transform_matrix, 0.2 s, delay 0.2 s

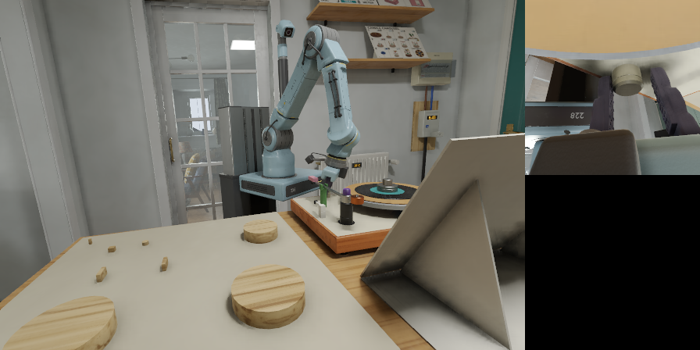R 382 -99 68, -24 -10 -97, 37 -93 1, 36. Base. Camera 827 -788 287, -73 65 -19, 67 74 -5
matrix: 0.897 0.370 -0.240 0.382 0.356 -0.929 -0.101 -0.099 -0.260 0.005 -0.966 0.068; gripper: 0.036
base: 0.000 0.000 0.000

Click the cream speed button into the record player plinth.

matrix: 0.897 0.371 -0.240 0.382 0.358 -0.928 -0.100 -0.098 -0.260 0.004 -0.966 0.079
